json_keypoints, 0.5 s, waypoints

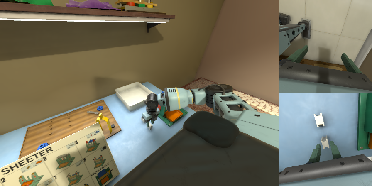R 398 -342 877, -1 0 -100, 1 -100 0, 31. L 14 323 417, -1 0 -100, 2 100 0, 110. Base. Camera 106 -49 1443, 67 -46 -59, -57 -82 0
{"right": {"points": [399.5, -342.2, 997.0, 398.1, -316.3, 877.0, 398.7, -367.7, 877.0]}, "left": {"points": [14.7, 324.0, 537.0, 14.7, 388.4, 416.7, 12.5, 258.5, 417.3]}, "base": [0.0, 0.0, 0.000]}

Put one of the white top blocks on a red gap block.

{"right": {"points": [399.6, -342.5, 979.9, 398.4, -316.4, 859.9, 398.7, -367.8, 859.8]}, "left": {"points": [14.9, 324.0, 537.1, 14.9, 388.5, 416.8, 12.7, 258.5, 417.4]}, "base": [-0.1, 0.1, 0.000]}
